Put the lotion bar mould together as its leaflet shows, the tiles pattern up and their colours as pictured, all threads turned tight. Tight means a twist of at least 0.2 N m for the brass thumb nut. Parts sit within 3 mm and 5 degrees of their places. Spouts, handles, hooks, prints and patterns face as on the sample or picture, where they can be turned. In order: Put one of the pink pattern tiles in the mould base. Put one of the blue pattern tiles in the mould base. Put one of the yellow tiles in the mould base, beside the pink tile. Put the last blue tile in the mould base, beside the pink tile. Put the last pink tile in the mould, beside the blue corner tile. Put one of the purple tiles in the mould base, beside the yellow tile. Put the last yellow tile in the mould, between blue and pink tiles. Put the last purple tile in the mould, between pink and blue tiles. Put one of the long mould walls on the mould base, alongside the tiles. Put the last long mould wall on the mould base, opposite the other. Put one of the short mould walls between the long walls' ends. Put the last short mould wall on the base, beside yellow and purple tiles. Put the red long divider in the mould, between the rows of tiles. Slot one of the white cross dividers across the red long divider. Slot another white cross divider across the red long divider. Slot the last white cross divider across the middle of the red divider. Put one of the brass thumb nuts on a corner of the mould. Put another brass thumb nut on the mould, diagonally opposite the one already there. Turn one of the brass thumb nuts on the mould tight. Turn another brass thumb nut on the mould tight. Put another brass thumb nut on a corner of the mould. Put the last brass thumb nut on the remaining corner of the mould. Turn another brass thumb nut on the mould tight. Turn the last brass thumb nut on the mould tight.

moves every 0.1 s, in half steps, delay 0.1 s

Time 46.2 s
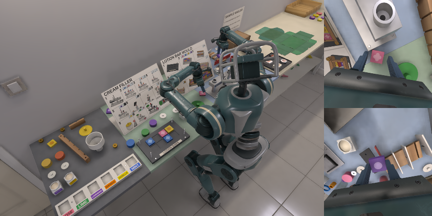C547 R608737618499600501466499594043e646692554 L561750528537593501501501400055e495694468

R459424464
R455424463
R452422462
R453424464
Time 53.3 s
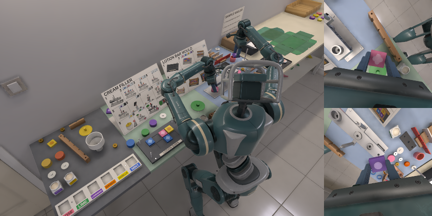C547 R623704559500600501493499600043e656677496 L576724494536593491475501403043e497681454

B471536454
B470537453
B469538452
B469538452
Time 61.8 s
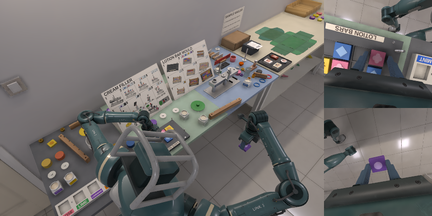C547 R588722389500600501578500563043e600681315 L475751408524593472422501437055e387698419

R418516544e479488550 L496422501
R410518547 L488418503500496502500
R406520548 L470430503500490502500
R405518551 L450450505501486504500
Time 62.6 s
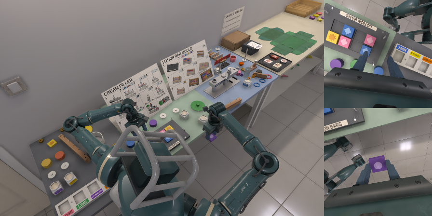C547 R547730409500600500578500563043e583679344 L453730410526594480439500420055e370699402

R408518548 L400502511502470508500
R406518548 L398502511502468508500
R406518548e423502557 L398502511504468507500e464538414
R409518550 L400502511504470507500e473532416
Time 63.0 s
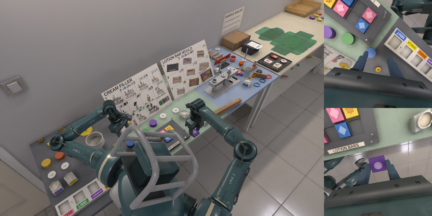C547 R526735420500600500578500563043e567681357 L430730413525596488460499408055e359707381

R410518547 L400502511502470508500e476506413
R414524544 L398500511502468508500e479482406
R430536536 L398500511502470508500e486464411
R447548529 L398500513504470507500e490456412
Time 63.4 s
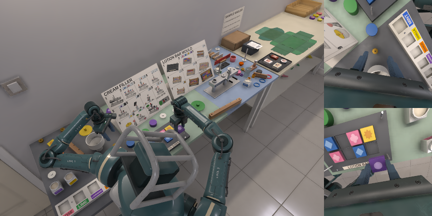C547 R507740430500600500578500563043e548685367 L408730415522597495483499401055e355705361

R469552517 L400500511502468508500e498446418
R487552507 L398498511502468508500e504450436
R498536502 L398498511500470508500
R500522500 L397500509497470507500
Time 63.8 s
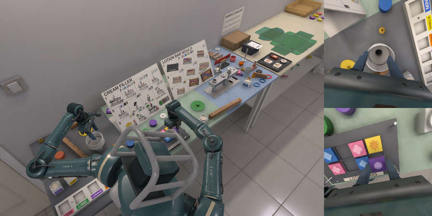C547 R503751432500600500578500563043e544691369 L385730417518598501507499400055e355695347

L397500509497468507500
L399500509497468507500
L399500509497470507500
L400500511497470507500e500494508
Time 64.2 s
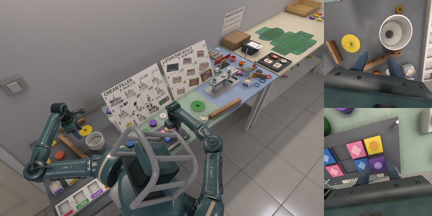C547 R503752432500600501578500563043e544691369 L361730419513599502531498405055e356692344

L400500511497468507500e499494515
L398502511497470507500e499492521
L398502511498470509500e498492527
L398502511498468509500e499494531
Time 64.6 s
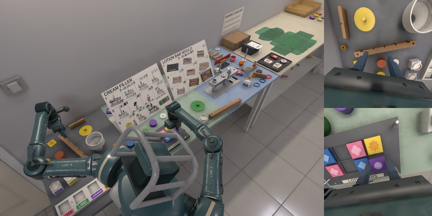C547 R503752432500600501578500563043e544691369 L338730420507600502553498415055e355691349

L400502511497468507500
L402504512497470507500
L414518511497474507500
L432534509499480504500
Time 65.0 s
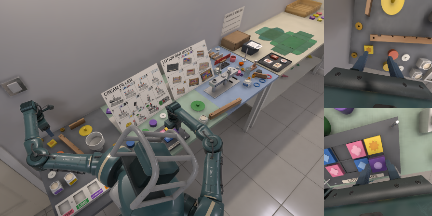C547 R503752432500600501578500563043e544691369 L317732422502600501571499430055e355689359

L456552506499486504500
L475568506
L491568504500498502500
L499558504e499528494
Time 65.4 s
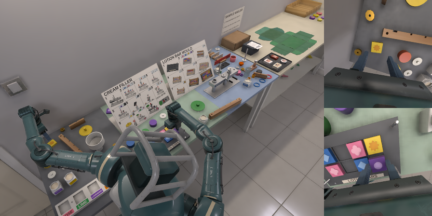C547 R503752432500600501578500563043e544691369 L310745422500600500576500435055e355693362

L500538502
L500520502
L502508500
hold
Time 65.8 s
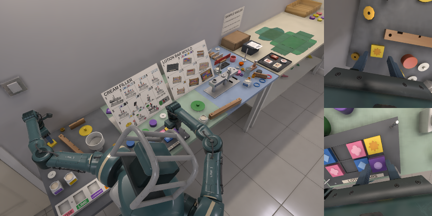C547 R503752432500600501578500563043e544691369 L310751422500600500576500435055e355696362

hold
hold
R500504500 L498504500500496500500
R500506500 L498510500500494500500
R500510500 L498518500500492500500
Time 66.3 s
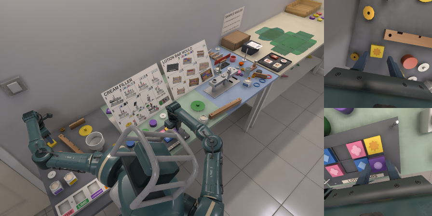C547 R503752432500600501578500563043e544692369 L310751422500600500577500436055e355697362

R500514500 L496522501500490500500
R500514500 L496528501500492500500
R500514500 L498532500500492500500
R500510500500502500500 L498528500
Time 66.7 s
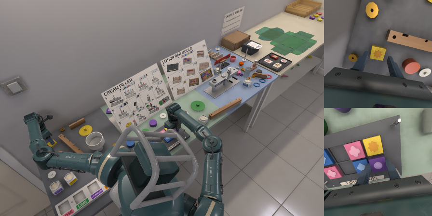C547 R503755432500600501578500563043e544693369 L309757423500600500581500441055e355698363

R500506500 L500520500
L500514500
L500508500
L500504502
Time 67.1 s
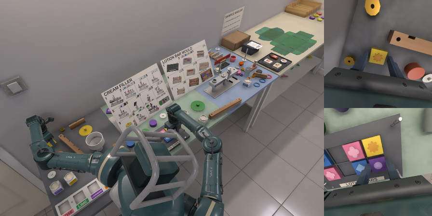C547 R503756432499600500578500562043e544693369 L309761423500600500582500442055e355699363

hold
hold
hold
R500502500500500500510 L500500500500500500491
R500500500500500500505
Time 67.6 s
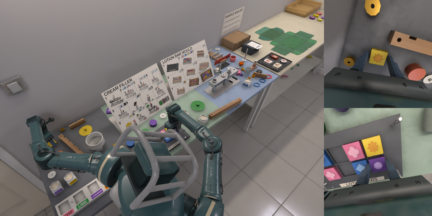C547 R503756432499600500578500562045e544693369 L309761423500600500582500442052e355700363

hold
L500500500500500498491
hold
L500500500
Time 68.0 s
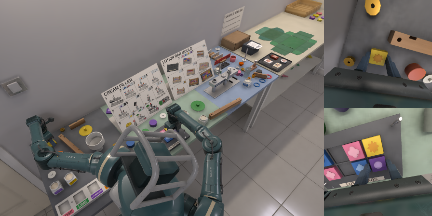C547 R503756432499600500578500562048e544693369 L309761423501600500582500442043e355700363

hold
L500500500500500502491
hold
hold
R500488500 L500488500
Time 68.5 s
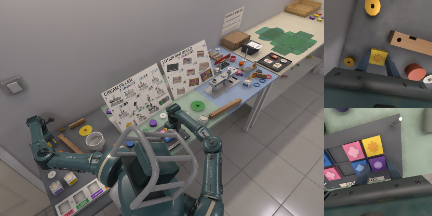C547 R503756432499600500578500562048e544693369 L309761423500600500582500442043e355700363

R500476500 L502474500
R503458495 L510456498
R508444490 L522440497e499484480
R517436478 L540434497500496500500
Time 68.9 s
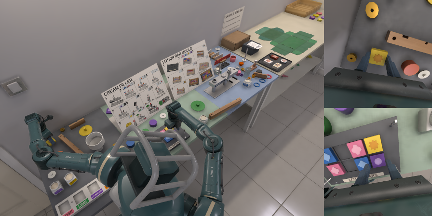C547 R504747431500600501578500562048e546689368 L312752422500600501582500442043e355696360

R527436465 L560438501500494500500
R540442452 L580448502500490500500
R548452440 L591460504500488498500
R550456433 L596466507500486498500
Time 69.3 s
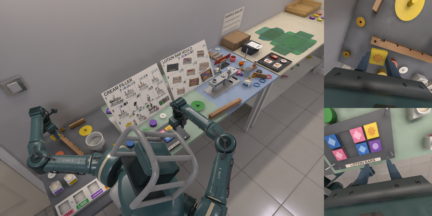C547 R512734421500600501578500562048e559680362 L328740423500600501586500448043e355692353

R550458433 L600468508500486500500e502490483
R546464440 L600468506500486500500e501498494
R540468450 L600468508500484498500
R529476465 L602468507500484498500
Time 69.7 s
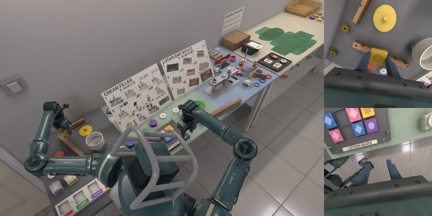C547 R522726407499600501578500562048e573675351 L351733425500600501591501459043e355690351

R518488479 L600470506500484500500e504474509
R508496490 L600472506500484500500e506468515
R502498498 L599476504500486498500e505474521
L599484502500488498500e502488528
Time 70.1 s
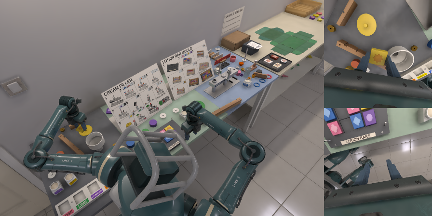C547 R525724404499600500578500562048e575674349 L373726426499600500595501469043e356684354

L600490500500492498500e500500535
L604496497
L605502494
L603506493500506498500
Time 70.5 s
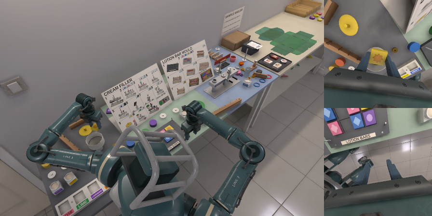C547 R525724405500600500578500562048e575674349 L396725426500600500596500473043e357684363

L603510493502512498500
L605514492502516498500
L605516492500520500500
L603520493500524500500
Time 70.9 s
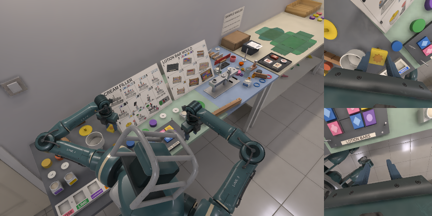C547 R525724405500600500578500562048e575674349 L419728424500600501592501461043e360687381

L601520493500526498500
L603520491500526498500
L604520490500526498500e581580619
L605520492500528498500e596568605
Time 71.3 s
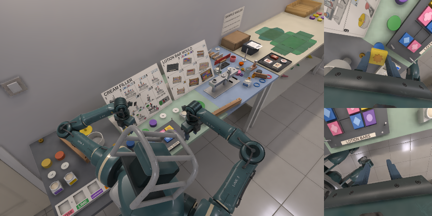C547 R525724405500600500578500562048e575674349 L442732422500600500582500443043e373703406

L603520493500528500500e598544588
L603520491500526500500e597520572
L602520489500526498500e589500558
L598522488500524498500e584490546
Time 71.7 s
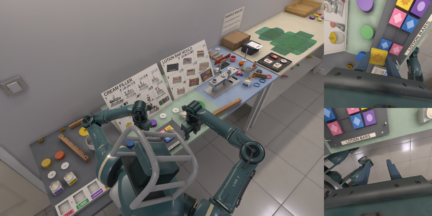C547 R525724405500600500578500562048e575674349 L466737420500600500569500427043e395708424

L590528490500520498500e578482535
L573538489500512498500e559484523
L555546491
L534550494
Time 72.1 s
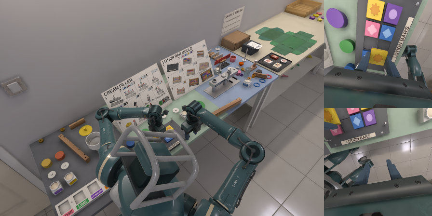C547 R525724405500600500578500562048e575674349 L482745418500600500561500421043e410706430

L518546496500498498500
L508532498
L502516500
L500506500
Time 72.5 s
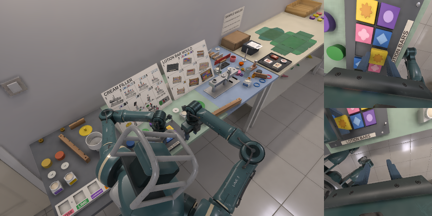C547 R525724405500600500578500562048e575674349 L485752417500600500562500422043e411710430

L500502500
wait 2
L500502498
L498506498
L498512498500498500500
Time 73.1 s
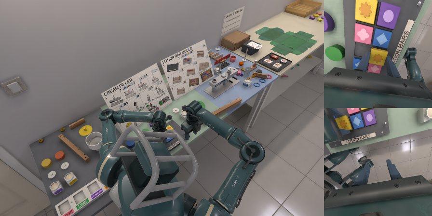C547 R525724405500600500578500562048e575674349 L485753417501600500562500422043e411710430

L500516498
L500516498
L500514498
L500510500
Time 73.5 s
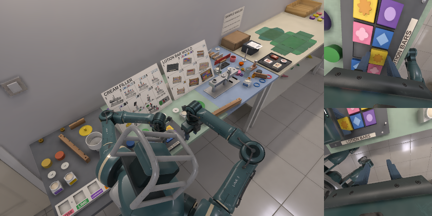C547 R525724405500600500578500562048e575674349 L484756417500600500563500422043e410712429

L500508500
hold
hold
L500502500500500500510
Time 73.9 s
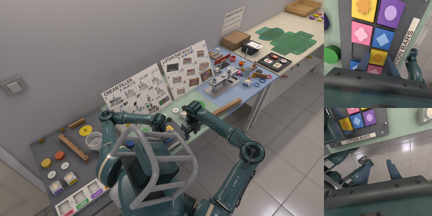C547 R525724405500600500578500562048e575674349 L484757417500600500563500422043e410712429

L500500500500500500505
hold
hold
hold
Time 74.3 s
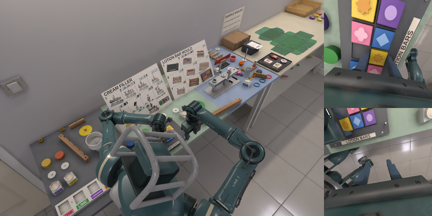C547 R525724405500600500578500562048e575674349 L484757417500600500563500422048e410712429

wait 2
L498488500
L498472500
L500450500
L500430500
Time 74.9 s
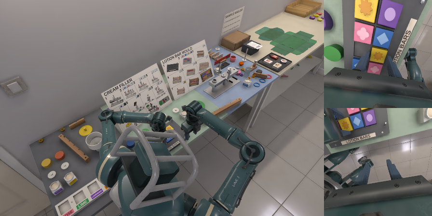C547 R525724405500600500578500562048e575674349 L484751417501600500563500422048e411710430

L496416501e505450505
Re500500500 L486416503e492436500
L467432508e465442490
L445454511e446462480
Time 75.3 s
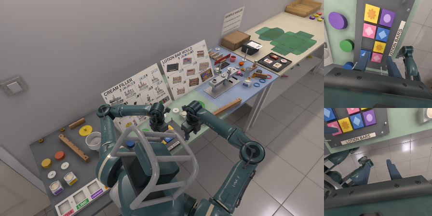C547 R525724405499600500578500562048e575674349 L481734418501600500563500422048e408698429

L424476515e423486468
L408490519
L400498521500500502500
L398502521
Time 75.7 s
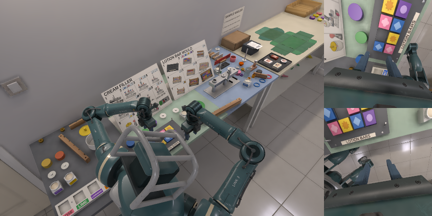C547 R525724405499600500578500562048e575674349 L461730422501600500563500422048e389697420

L398500521
L400500521
L400500521500502502500
L398500521500506502500
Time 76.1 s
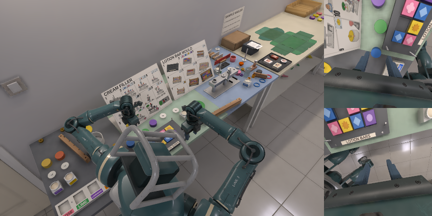C547 R525724405499600500578500562048e575674349 L439730426501600500562500422048e371699403

L398500521499516504500
L398500521497528507500
L399500523498544509500
L398498521498556511500
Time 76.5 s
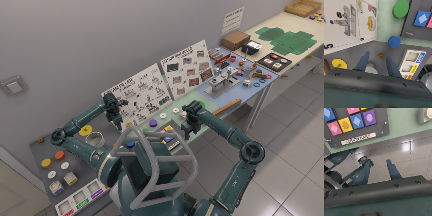C547 R525724405499600500578500562048e575674349 L416730431497600499545501410048e361700387

L396498522496562511500e479488445
L397500524496564511500e484472448
L399500525499566513500e486462446
L402498529499566513500e491452451
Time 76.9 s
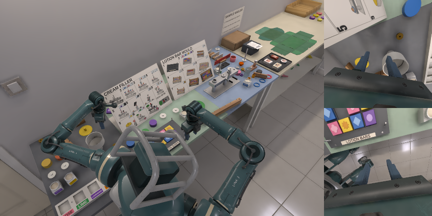C547 R525724405499600500578500562048e575674349 L392730436489599501498501400048e357695375

L409498539501566512500e498452466
L416498554503566512500e501474485
R500500500 L427500568504566509500e501496504
L434502579506564509500
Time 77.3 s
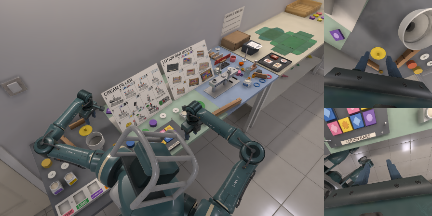C547 R525724404500600500578500562048e575674349 L373730447484598510450501413048e357688372

L447506572506556509500
L459508561506546507500
L473510543503532503500
L487510524502518502500
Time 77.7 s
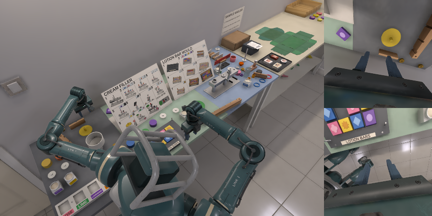C547 R525724404500600500578500562048e575674349 L363732460484597519424500435048e358689376

L496506509502508502500
hold
hold
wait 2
L506504507498504498507
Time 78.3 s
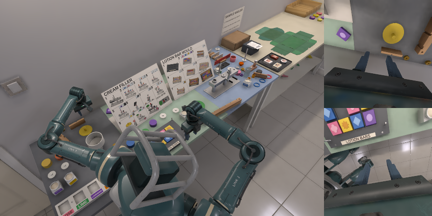C547 R525724404500600500578500562048e575674349 L362732461484597521422500438048e358690376

L513508513496510499500
L522516524493518497500
L528522535489526496500
L537530543487532495500
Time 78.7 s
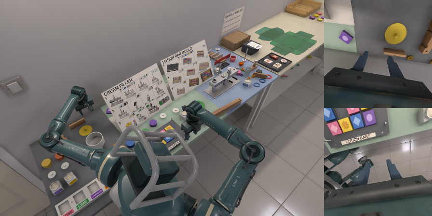C547 R525724404500600500578500562048e575674349 L365735465488598518416499446055e360692384

L541532546486536493500
L542532548486538493500
L542532548487536495500
L538528542489530496500
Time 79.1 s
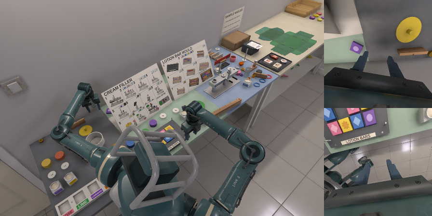C547 R525724404500600500578500562048e575674349 L374742476496599509404499472055e367699399

L535522535491524496500
L531516528493516497500
L528514522496510499500
L527512520498508500500
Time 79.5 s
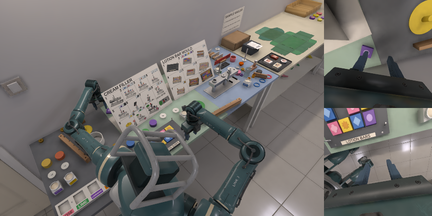C547 R525724405500600500578500562048e575674349 L382747483500600503401500488055e375704408

L527510518498506500500
L524510517498506500500
L522510515498506500500
L515506511
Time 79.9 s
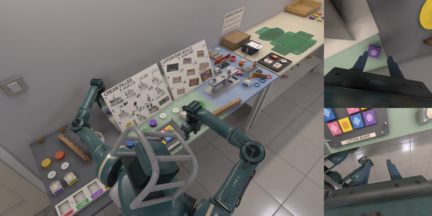C547 R525724405500600500578500562048e575674349 L388749487500600501400500494055e380706413

L510504506500502500500
hold
hold
L500500500
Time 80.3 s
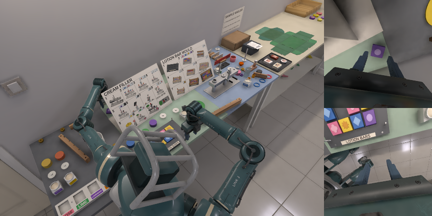C547 R525724404500600500578500562048e575674349 L389750488500600501400500495055e381706414

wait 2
L500506500
L500514500
L500526500
L500532500
L500536500
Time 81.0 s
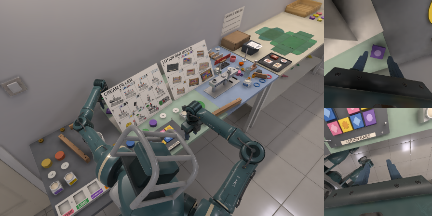C547 R525724404500600500578500562048e575674349 L390754488500600501400500495055e381707414

L500532500500502498500
L500522500
L500514500500500500500
hold
